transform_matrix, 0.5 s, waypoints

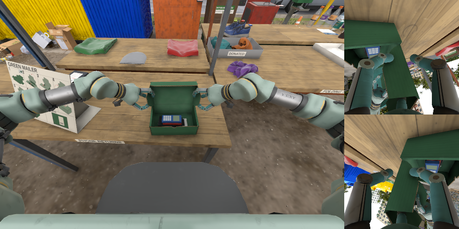R 564 -136 947, 50 52 -69, -68 73 5, 44, tips 0 -30 147, 27 13 147, -26 16 146. L 564 122 948, 47 -54 -69, 73 68 -3, 44, tips 0 30 147, 26 -14 147, -26 -15 146. Base. Head 0 50. Camera 103 0 1377, 64 0 -77, 0 -100 0
right matrix: -0.532 -0.680 0.504 0.564 -0.445 0.731 0.516 -0.136 -0.720 0.050 -0.692 0.947; gripper: 0.044; thumb: 0.000 -0.030 0.147; index: 0.027 0.013 0.147; middle: -0.026 0.016 0.146
left matrix: -0.490 0.732 0.473 0.564 0.491 0.680 -0.544 0.122 -0.720 -0.034 -0.693 0.948; gripper: 0.044; thumb: 0.000 0.030 0.147; index: 0.026 -0.014 0.147; middle: -0.026 -0.015 0.146
base: 0.000 0.000 0.000
head: 0.001 0.872

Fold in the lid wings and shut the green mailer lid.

right matrix: -0.674 -0.445 0.589 0.561 -0.212 0.881 0.423 -0.122 -0.707 0.160 -0.689 0.947; index: 0.024 0.018 0.146; middle: -0.026 0.014 0.146
left matrix: -0.668 0.461 0.583 0.560 0.225 0.873 -0.433 0.106 -0.709 -0.158 -0.687 0.947; gripper: 0.045; thumb: 0.000 0.030 0.146; index: 0.024 -0.020 0.147
